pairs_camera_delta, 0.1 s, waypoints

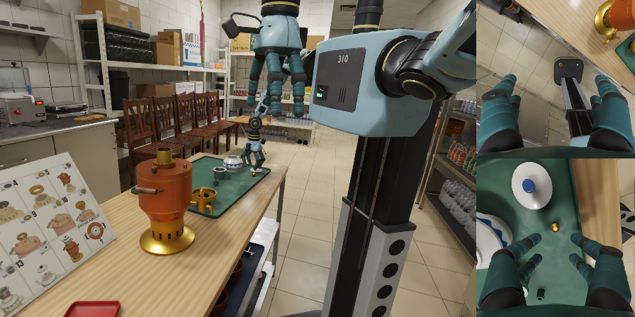R 73 35 1332, -5 95 31, 74 24 -63, 42, tips 19 -28 131, 19 30 131, -19 30 131, -19 -30 131. L 59 -96 455, -4 95 31, -24 -31 92, 112, tips 19 66 131, 19 -66 131, -19 -66 131, -19 66 131. Base. Camera 510, 5 -95 -31

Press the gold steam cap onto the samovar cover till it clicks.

R: position x=-1 y=+24 z=+8 grip=-29 thumb thumb_x=+0 thumb_y=+11 thumb_z=-3 index index_x=+0 index_y=-15 index_z=-4 middle middle_x=+0 middle_y=-16 middle_z=-4 ring ring_x=+0 ring_y=+16 ring_z=-4 | L: position x=+0 y=+0 z=+0 | base forward=+0 left=+0 turn_left=+0.0
